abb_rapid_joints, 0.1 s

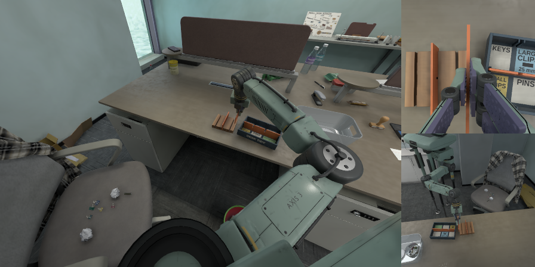R joints 85 93 -82 89 72 -80 -129, 731 -438 873, 32 -32 -89, -72 -69 0, 3. Torso joints 600. Base. Camera 231 -29 1331, 65 -25 -72, -36 -93 0
MoveAbsJ [84.5,93.2,-82.5,89.0,72.5,-80.4,-128.7], vmax, fine, tool0;
g_MoveTo 2.7;
Set_torso [599.9];
Set_base [0.0,0.0,0.0];

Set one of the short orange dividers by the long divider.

MoveAbsJ [89.1,92.8,-81.6,89.5,72.7,-80.6,-130.7], vmax, fine, tool0;
g_MoveTo 0.0;
Set_base [0.1,0.0,0.0];
